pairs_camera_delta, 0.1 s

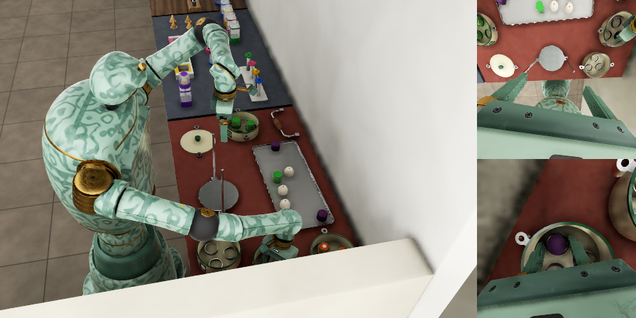R 110 372 1490, -21 86 47, -82 -41 40, 46. L -41 -108 1466, -1 71 71, -7 71 -70, 110. Base. Camera 2134, 2 -70 -71

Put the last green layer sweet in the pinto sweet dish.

R: position x=+0 y=+0 z=+0 rotation rx=+0.2 ry=+0.0 rz=+0.0 | L: position x=+0 y=+0 z=+0 | base forward=+0 left=+0 turn_left=+0.0
